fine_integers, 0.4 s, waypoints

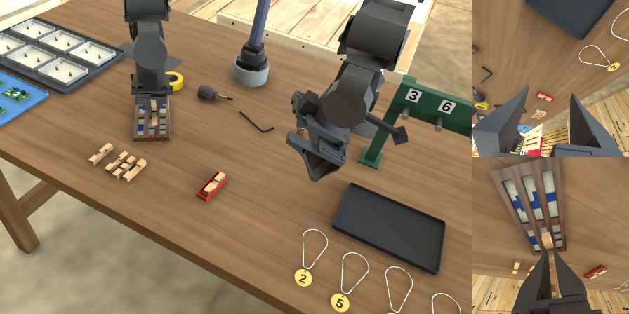R 315 -110 50, 21 13 -97, -53 85 0, 11. L 364 268 122, 8 -34 -94, 97 24 0, 75. Camera 865 284 593, -66 -23 -71, -40 91 9
31499,-11042,4960,-7975,27865,961,1103,36432,26788,12170,17576,22374,-3136,7494

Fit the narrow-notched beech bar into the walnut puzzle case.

31583,-11221,4360,-7974,27865,961,753,36438,26793,12172,17542,22367,-3029,7494
